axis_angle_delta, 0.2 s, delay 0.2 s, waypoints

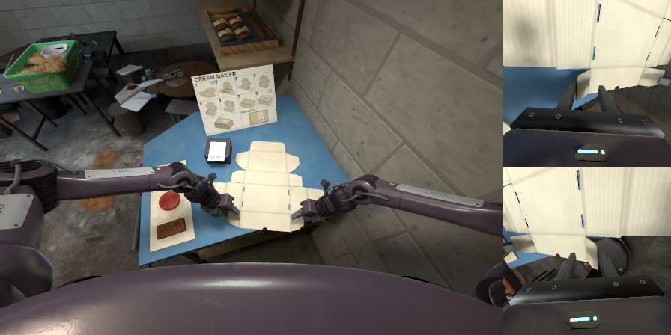R 367 -188 56, 3 43 -90, -6 -90 -43, 42. L 386 81 56, -3 -43 -90, -6 -90 44, 43. Base. Head 0 56. Camera 126 -1 764, 56 0 -83, 0 -100 0

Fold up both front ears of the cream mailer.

right position: 0.0 2.0 1.5; rotation: 1.00 -0.01 -0.01 0.9; gripper: 4.2
left position: 0.0 -2.0 1.5; rotation: -0.99 0.13 0.05 1.0; gripper: 4.2
base: 0.0 0.0 0.0
head: -0.1 0.0
